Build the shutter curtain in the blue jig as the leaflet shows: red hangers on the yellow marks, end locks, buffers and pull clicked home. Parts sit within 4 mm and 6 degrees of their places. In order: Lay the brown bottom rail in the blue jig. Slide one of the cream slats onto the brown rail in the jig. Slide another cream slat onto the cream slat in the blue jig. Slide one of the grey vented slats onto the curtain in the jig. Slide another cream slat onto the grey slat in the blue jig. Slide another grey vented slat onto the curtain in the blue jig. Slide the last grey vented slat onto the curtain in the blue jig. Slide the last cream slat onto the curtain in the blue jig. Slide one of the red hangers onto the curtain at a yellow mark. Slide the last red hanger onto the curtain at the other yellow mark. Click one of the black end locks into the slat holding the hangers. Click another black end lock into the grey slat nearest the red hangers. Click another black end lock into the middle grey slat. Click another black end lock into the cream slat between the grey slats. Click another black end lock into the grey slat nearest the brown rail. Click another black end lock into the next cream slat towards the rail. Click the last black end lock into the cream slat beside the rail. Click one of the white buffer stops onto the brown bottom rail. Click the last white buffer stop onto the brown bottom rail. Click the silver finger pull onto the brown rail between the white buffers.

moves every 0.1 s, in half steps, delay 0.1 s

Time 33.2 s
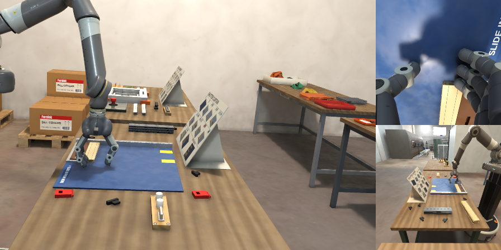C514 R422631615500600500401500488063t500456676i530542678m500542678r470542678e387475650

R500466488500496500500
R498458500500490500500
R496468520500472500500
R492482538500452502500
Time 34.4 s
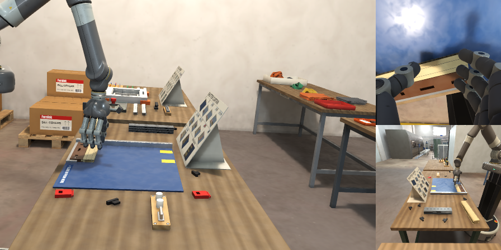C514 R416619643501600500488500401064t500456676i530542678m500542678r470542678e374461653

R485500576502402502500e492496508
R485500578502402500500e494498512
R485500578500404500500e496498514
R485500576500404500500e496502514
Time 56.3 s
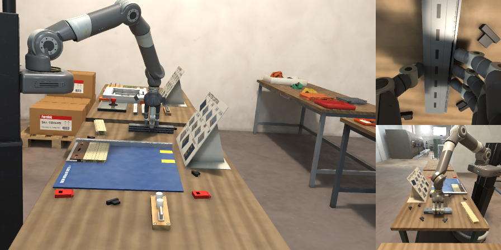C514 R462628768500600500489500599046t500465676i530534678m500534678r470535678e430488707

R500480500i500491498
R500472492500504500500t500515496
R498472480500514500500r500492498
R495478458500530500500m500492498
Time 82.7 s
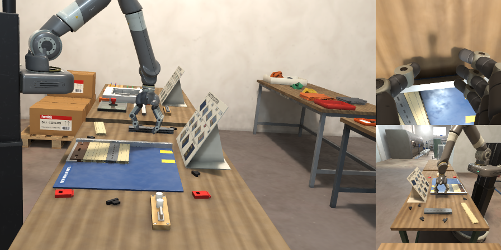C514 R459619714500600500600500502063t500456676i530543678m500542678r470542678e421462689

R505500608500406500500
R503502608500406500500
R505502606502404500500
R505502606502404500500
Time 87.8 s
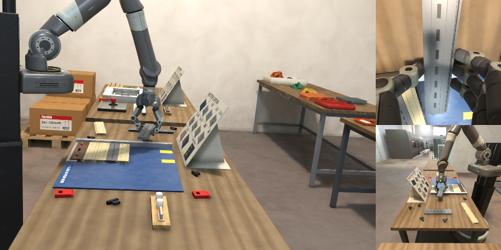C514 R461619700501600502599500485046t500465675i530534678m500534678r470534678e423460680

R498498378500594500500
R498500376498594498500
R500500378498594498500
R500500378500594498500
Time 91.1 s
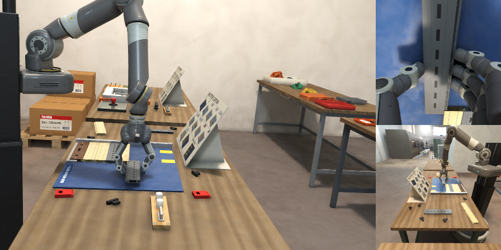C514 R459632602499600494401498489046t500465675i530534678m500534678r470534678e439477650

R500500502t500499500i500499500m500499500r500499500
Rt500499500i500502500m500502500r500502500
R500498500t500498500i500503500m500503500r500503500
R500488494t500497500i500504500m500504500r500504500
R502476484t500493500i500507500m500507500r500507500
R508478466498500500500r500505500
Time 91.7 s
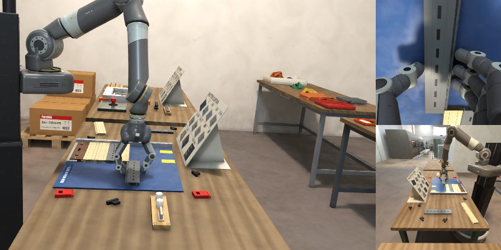C514 R459630602499600494401498489052t500462675i530537678m500537678r470537678e438476650

R515488446494500500500r500504500
R521496422492500498500
R525494404490500498500
R525492396490500498500
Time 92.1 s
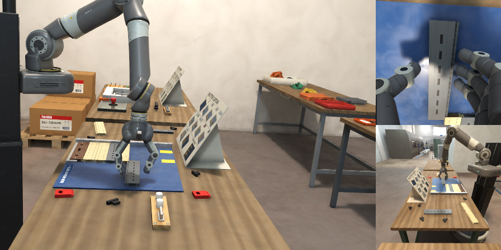C514 R463627590499600490401498489063t500456675i530542678m500542678r470542678e439477648

R527492400490498496500
R525498416490498496500
R523502434492500496500e506522470
R523514458494500498500e508526476
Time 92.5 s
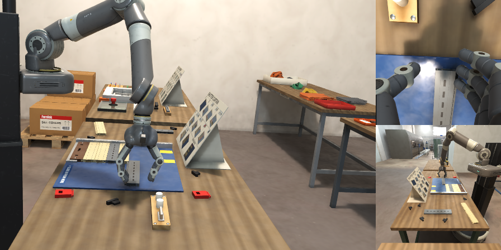C514 R468626568501599484401499488063t500456675i530542678m500542678r470542678e442484640

R522522480
R514518504
R504508526
R495500546502500498500
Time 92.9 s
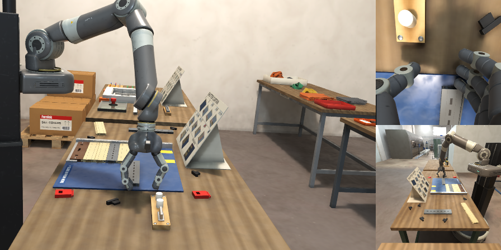C514 R473630563502598482401499488063t500456675i530542678m500542678r470542678e444489637

R493500560504500500500
R491502578506500502500
R491502594510500502500
R489502602510500500500
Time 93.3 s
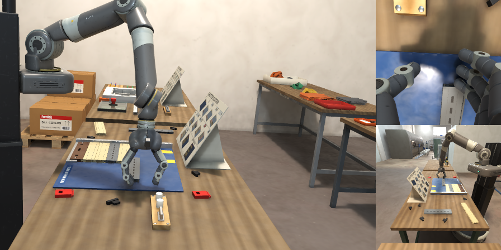C514 R471630576502599484401500488063t500456675i530542678m500542678r470542678e443485644

R487502602510500500500
R487502604512500502500
R489502602512500502500
R489504594510500502500
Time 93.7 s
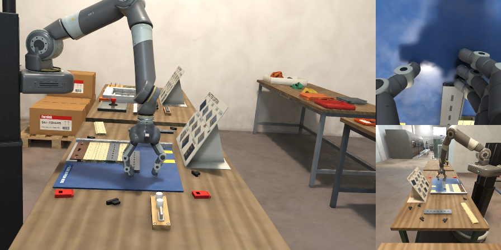C514 R469630599502600492401501488063t500456675i530542678m500542678r470542678e441479652

R491502580510500502500
R493502558508500502500
R498502534e496494506
R498500522504500500500
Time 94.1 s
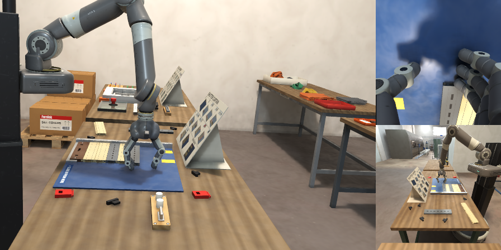C514 R467631617500600498401500489063t500456675i530542678m500542678r470542678e439476659

R498500516
R500500510
hold
hold
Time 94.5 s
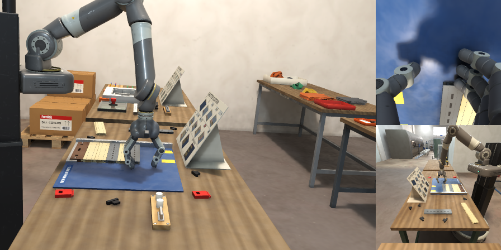C514 R466631621500600500401500488063t500456675i530542678m500542678r470542678e438475659

hold
R500490492r500500501
R502476482
R502450484
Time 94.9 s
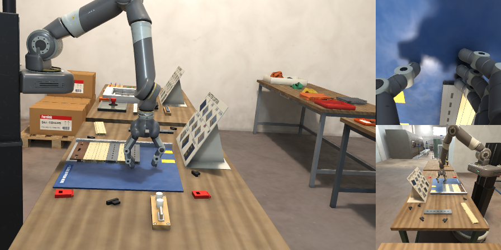C514 R467629619500600500401500489063t500456675i530542678m500542678r470543678e438475659

R500428494
R498428498
R498446500500500502500
R500472498
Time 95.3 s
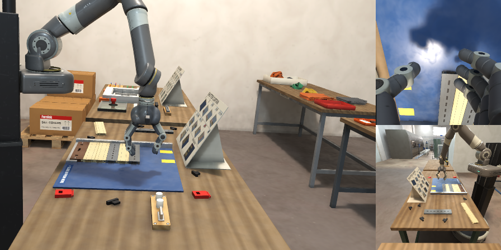C514 R466615618501600500401501489063t500456675i530542678m500542678r470543679e432466663

R502492498
hold
hold
Rt500499501i500501500r500501500
Rt500492503i500511502m500507502r500512501
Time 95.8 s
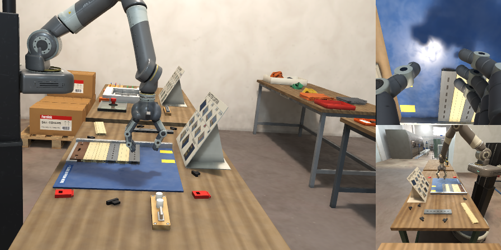C514 R467613618500600500401500489063t500456675i530542678m500542678r470543679e430464664

Rt500477505i500535501m500523504r500532501
Rt500463502i500562491m500535502r500557492
Rt500460498i500564480m500534499r500559485
Rt500474497i500545478m500526496r500542484
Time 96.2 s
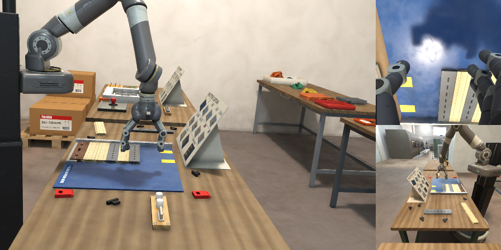C514 R467613618500600500401500489119t500429680i530591677m500571682r470587677e430465664

Rt500487497i500522486r500524485
Rt500493497i500510493r500512491
Rt500496498r500505496
R500500502500498500500t500502499m500497500r500507494
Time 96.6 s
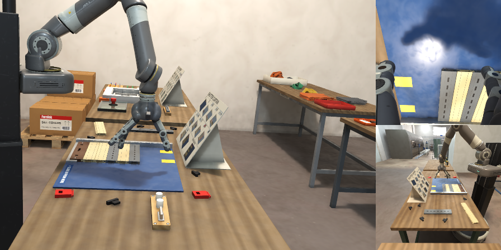C514 R467613618500600500401500489152t500409677i530624657m500590678r470619662e430465664

R500502514500486500500t500511500m500489500
R500502530500472500500t500511500m500489500
R497504556500452500500t500510499m500490499r500501499
R497506578500432500500t500508499m500490499
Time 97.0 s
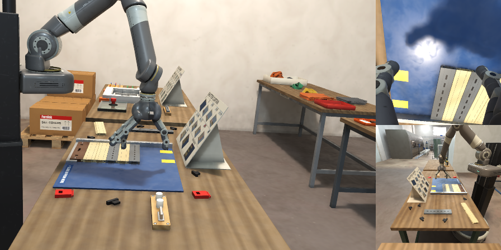C514 R467613623500600500404500473136t500419677i530624658m500578679r470625657e429464665

R497506594500416502500t500507499m500489499
R497506606498404500500t500506500m500488500
R495508610498402500500t500507500m500487500
R495508610500402502500t500507500m500487501
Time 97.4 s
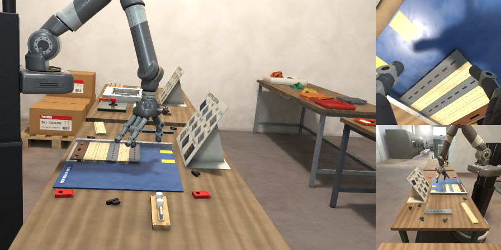C514 R466615645500600499443499418114t500427676i530624658m500565678r470625657e425460670

R497508608500402502500t500508499m500488500e488494520
R497508610500402500500t500509500m500488500e490496522
R497506610500402500500t500509500m500488495
R497504610500402500500t500509500m500488489
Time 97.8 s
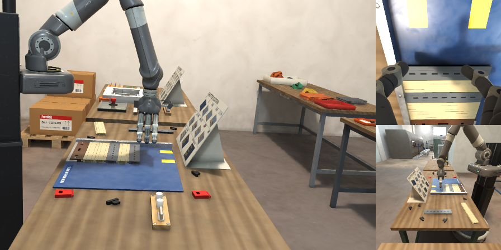C514 R465617669500600498518498402090t500436676i530624658m500549678r470625657e422459676

R495506608500404500500t500510500m500487483
R495506608500404500500t500510500m500496493
R497504608502402500500t500510499m500497493
R497502610502402500500t500511492m500498496
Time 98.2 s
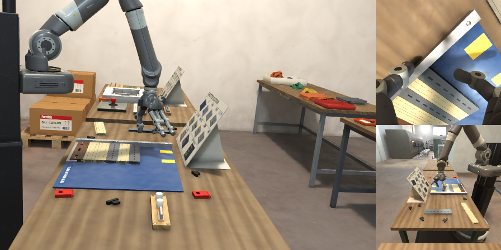C514 R464618694502600498582497442066t500446676i530624658m500536664r470625657e421460684

R497502608500404498500t500512487
R495504608500402498500t500512484m500499499
R495504610502402500500t500509495m500496499r500499501
R497502608502404500500t500498501m500500501r500500499
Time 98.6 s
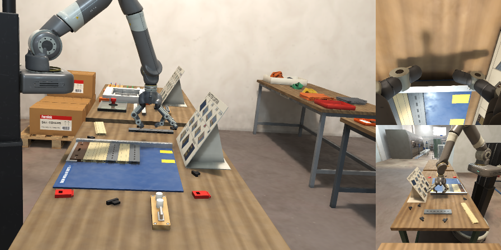C514 R463619719503600500599497516048t500462662i530624658m500533660r470625657e421463691

R497504606502402498500t500499498m500501500r500500499
R497506608502402498500t500501495r500501499
R497510608502402500500t500502499i500499500m500496498r500499501
R499514606502404500500t500504501i500496503m500490496r500496504
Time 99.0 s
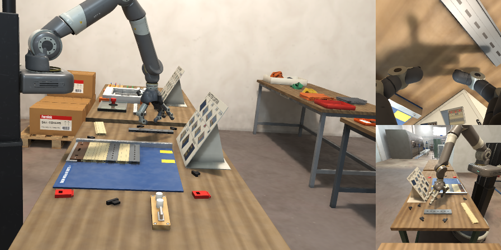C514 R462620743502600503559496581046t500463659i530624658m500533660r470625656e425469695

R499518596502412500500t500501499i500502498m500501501r500500501
R497520584502424500500i500505496
R497516562504446498500t500499498i500505496
R498512538504466498500i500504496
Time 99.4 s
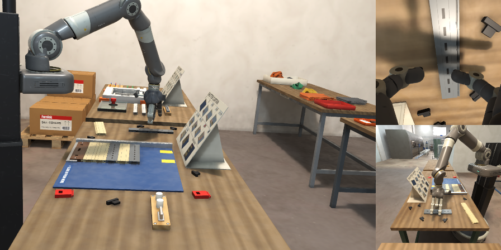C514 R462624763499600504499496600044t500465658i530622660m500532660r470624658e431481700

R500504516502484500500m500501500r500501499
Ri500502498
Ri500503497r500502498
hold
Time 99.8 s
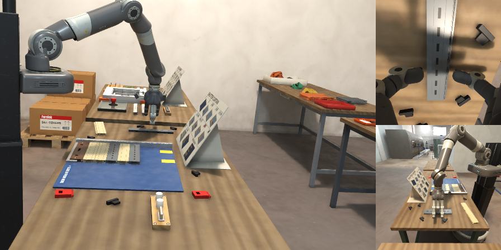C514 R462625767499600505488495599046t500464658i530621660m500533660r470623659e432485702

R500502500i500505496
R500514500
R500526500i500503497
R498538500
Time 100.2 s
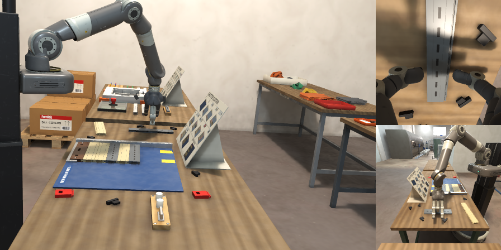C514 R462627767499600505488495599046t500464658i530625657m500533660r470623659e433485702

R498544500
R500536498
R502522498e508518500
R500510500
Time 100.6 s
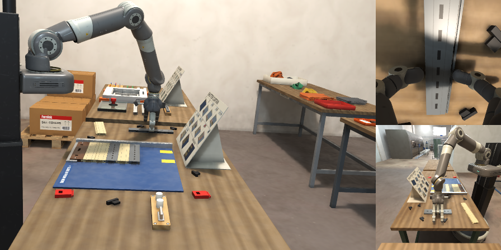C514 R462635767499600505488495599046t500464658i530625657m500533660r470623659e434491704

hold
hold
hold
Rt500507500m500495500r500502498
Rt500510500
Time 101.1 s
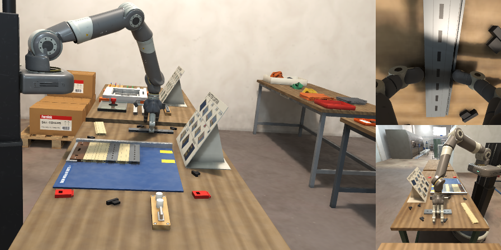C514 R461636767499600505489495599045t500465658i530625657m500533660r470623659e435493704

Rt500506500m500495500
Rt500504500m500495500
Rt500499499i500499501m500497499r500502498
Rt500501498i500493506m500494497r500499501
Rr500496503
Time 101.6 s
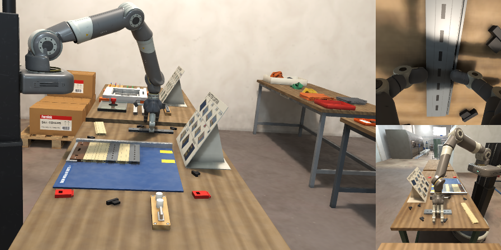C514 R462636767499600506489494599036t500471658i530625657m500529661r470622660e435492704

Rt500503499i500492506m500494498r500494505
R500502498i500492506r500493505
Ri500492506r500492506
Ri500492505
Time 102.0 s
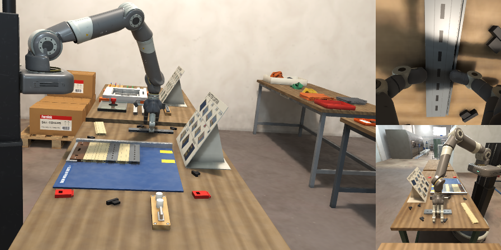C514 R461636767499600505488495599036t500470658i530615664m500529660r470616665e435492704

R500502500i500492505r500493504
R500504500i500492505r500496503
Ri500492505r500496502
R500496500i500493504r500496502
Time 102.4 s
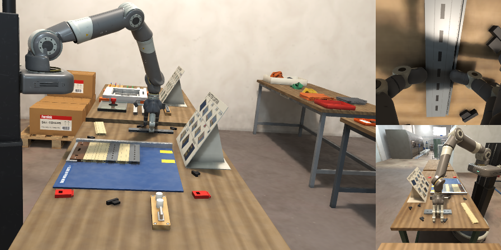C514 R462636767499600505489494599036t500470658i530606671m500529660r470608670e435493704

R500482498r500499500
R500470492500506500500r500497502
R498464478500520500500i500498501r500496502
R497462456500538500500
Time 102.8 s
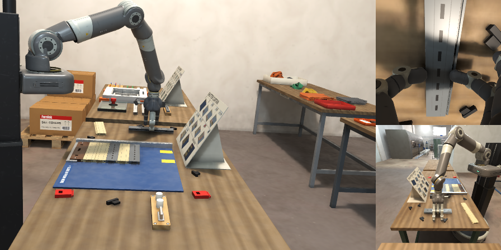C514 R462633766499600505490495599036t500470658i530599675m500529660r470605672e434490703

R495462430500558500500
R495462408500576502500r500498501
R497464392500588502500
R501470382498596502500r500497501
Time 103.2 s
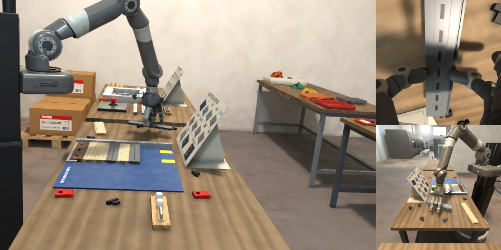C514 R461624751502600506533494594036t500470658i530598675m500528660r470600674e429476697

R504478378498598502500
R506488378500598502500
R508494376500596502500
R510496378498596502500
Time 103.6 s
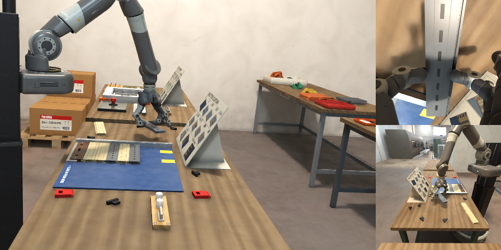C514 R461619724504600504589494545036t500470658i530598675m500528660r470597675e422464690

R512498378498596502500
R510498378500594500500
R512498376500592500500
R512498376498592500500
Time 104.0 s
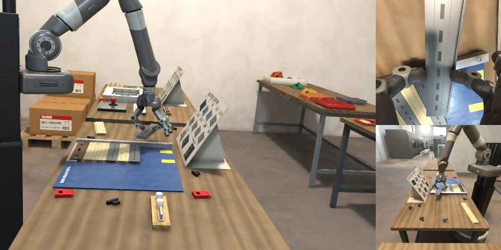C514 R464619697505600500596495471036t500470658i530598675m500528660r470597675e421460683

R512500378498592500500
R513500380500592500500
R514500376500592500500e517504454
R512500376500592500500
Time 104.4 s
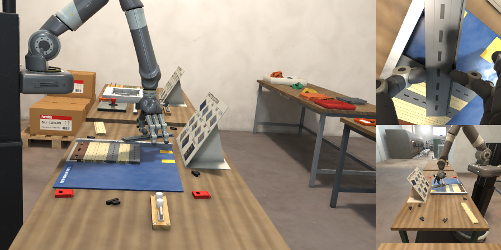C514 R466618669503600497551496414036t500470658i530598675m500528660r470597675e423459674

R510500378500590500500
R510502378498590500500
R510504376498590500500
R508508376498590500500
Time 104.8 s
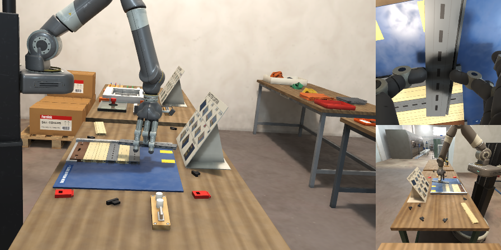C514 R469619641500600496482496402036t500470658i530598675m500528660r470597675e428462665

R508512376498592498500
R509518382498592498500
R509522386498590500500e538554462
R509524400498578500500e534554462
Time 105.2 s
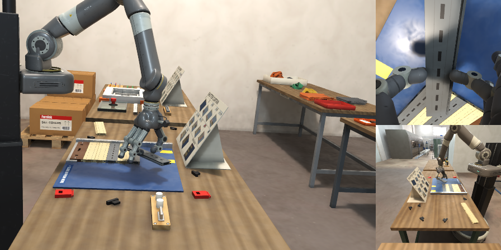C514 R470622613498600496421496439036t500470658i530598675m500528660r470597675e435470657

R507524424498562498500e528548472
R505528452498542498500e524542482
R500536480498522500500
R498536502498508500500
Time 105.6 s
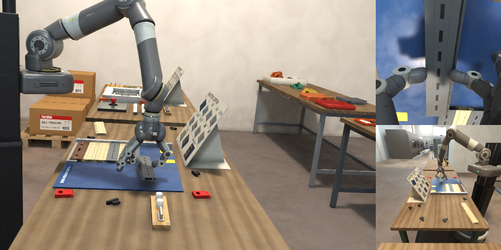C514 R472627596496600498401496485036t500470658i530598675m500528660r470597675e442482651

R500526514
R498512516
hold
hold
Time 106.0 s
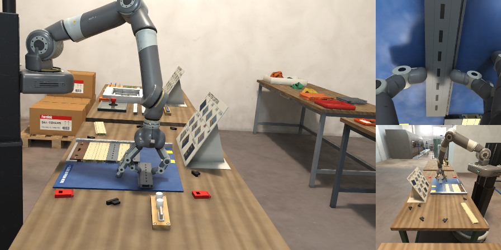C514 R472634598496600497401495488036t500470658i530598675m500528660r470597675e444486651

hold
R500500500502500500500
hold
hold
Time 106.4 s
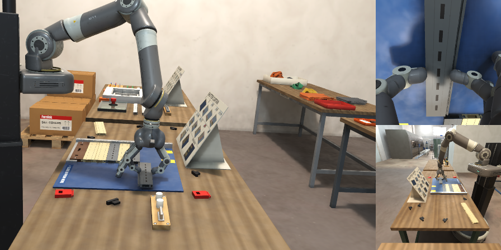C514 R472633598496600497401496488036t500470658i530598675m500528660r470597675e444485651

R500502508
R500504514500502500500
R500504516
R498502518
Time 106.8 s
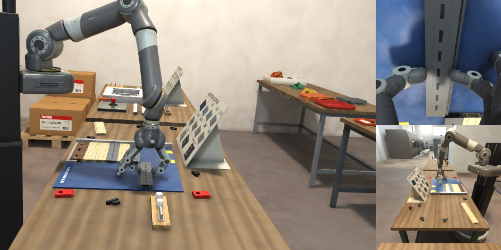C514 R472634599496600498401496489036t500470658i530598675m500528660r470597675e444486651

R498500518
R498500516
R498500510
hold
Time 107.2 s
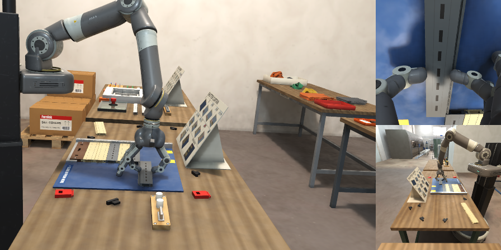C514 R471634603496600498401495489036t500470658i530598675m500528660r470598675e444485654

hold
Rt500502499m500496498
Rt500501500m500498500
Rt500499500m500501500
Rt500498500m500502500
Rt500496500m500504500
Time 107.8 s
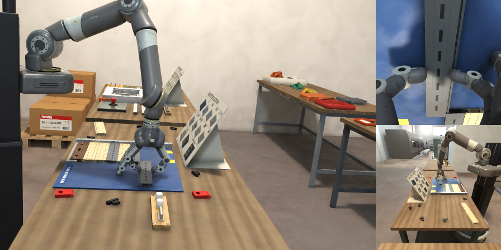C514 R471634603496600498401495489036t500469658i530598675m500528660r470598675e444485654

Rt500495500m500505500
Rt500493503i500513492m500507504r500514492
Ri500517490r500516490
Rt500496503i500518489r500521486
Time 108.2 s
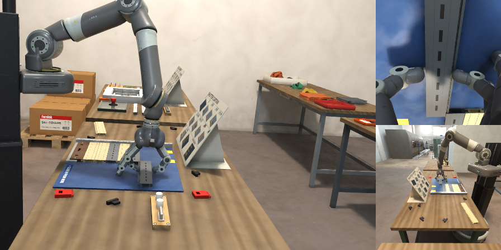C514 R471634603496600498401495489046t500465659i530600674m500534661r470600673e444485654

Ri500515489m500503503r500515489
R500498500i500510492m500501501r500510492
R500486494502498500500r500505496
R502476486504496500500i500503497r500503498
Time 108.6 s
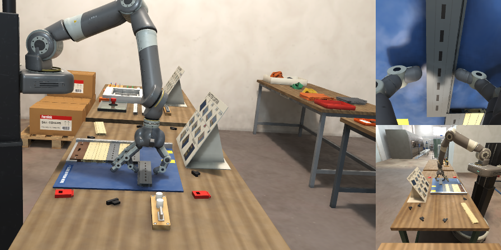C514 R471634603496600498401495489054t500461662i530621660m500538665r470621659e444485654

R506482468502490498500t500499500
R511494448502480498500i500501499
R515500422502466498500i500504496
R521500404502458496500
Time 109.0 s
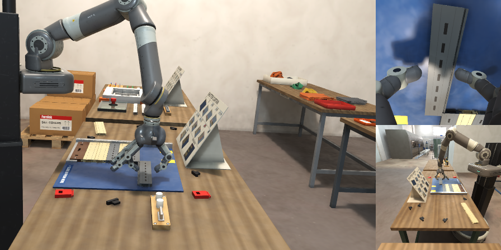C514 R473631596497600499402496480054t500460662i530621660m500538665r470625657e443483648

R519500410502462496500i500504496
R517504426502468496500
R523514450500480496500
R522524472500492498500i500504496
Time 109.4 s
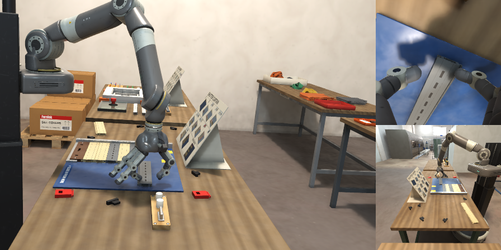C514 R477631577499600500412499452055t500460662i530622659m500538665r470625657e442488632

R516520500
R506510520
R498502538498500498500
R493500554
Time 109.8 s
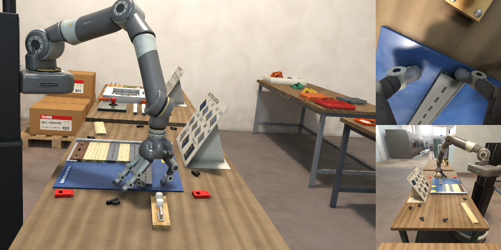C514 R481635576499600501414500449055t500460662i530622659m500538665r470625657e443493630

R493500576
R489500598e497466550
R489498608
R489498608
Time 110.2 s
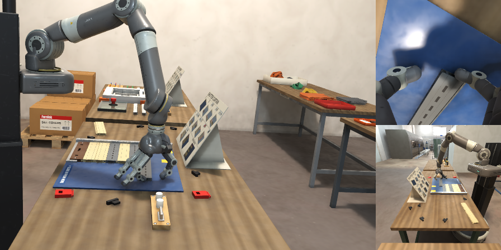C514 R479635592500600500414500449054t500460662i530622659m500538665r470625657e443487639

R487500606
R489500606
R489500600
R489500588
